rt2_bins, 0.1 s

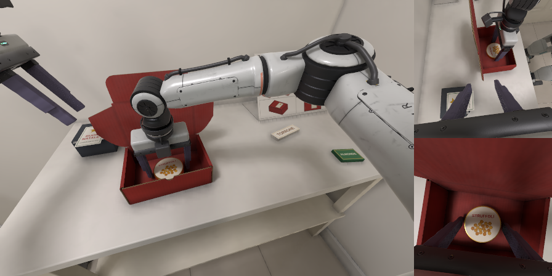R 492 2 31, 17 0 -99, 2 -100 0, 105. L 572 202 218, 0 -41 -91, -100 -3 1, 60. Base. Head -16 39. Camera 152 -24 411, 75 -22 -63, -28 -96 0

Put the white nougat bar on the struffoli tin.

0 128 127 141 128 128 130 45 128 128 128 128 128 128 135 128 128 128 128 128
